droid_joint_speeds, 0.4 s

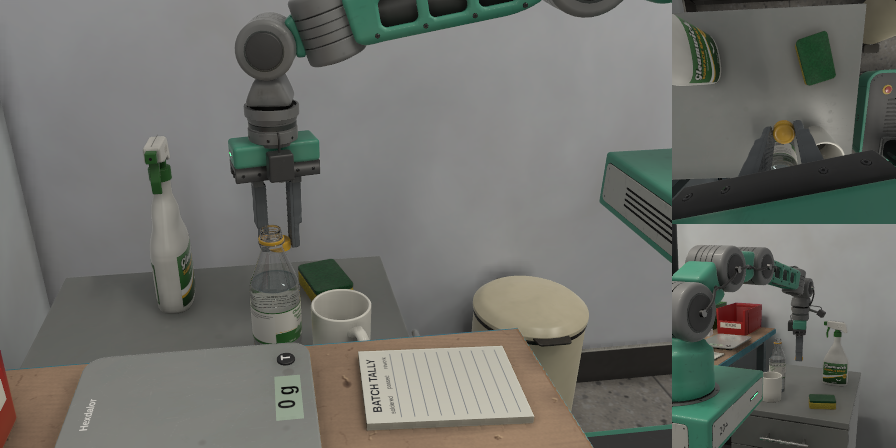R joints -81 60 16 33 0 71 -109, 162 651 156, 0 0 -100, 19 -98 0, 30. Torso joints 431. Camera -662 657 565, 90 -9 -43, -11 -99 -2

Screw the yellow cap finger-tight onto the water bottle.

[-0.12, -0.20, -0.12, 0.03, -0.07, 0.29, -0.33, 1.00, 0.000]
